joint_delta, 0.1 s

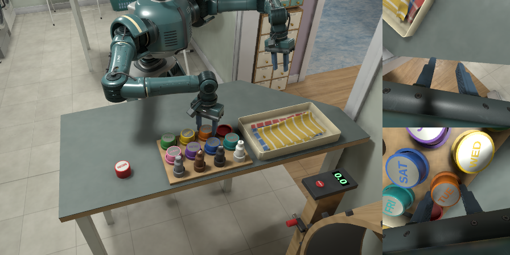R joints 86 51 -87 98 -93 91 -56, 480 -252 48, 0 -1 -100, -97 -23 0, 50. L joints 95 36 -82 91 83 -92 -38, 544 159 144, 24 -1 -97, -97 5 -25, 39. Torso joints 291. Base. Camera 1006 -916 822, -50 55 -67, 75 66 -2

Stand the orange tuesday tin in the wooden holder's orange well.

R500500500500500500500510 B500500500
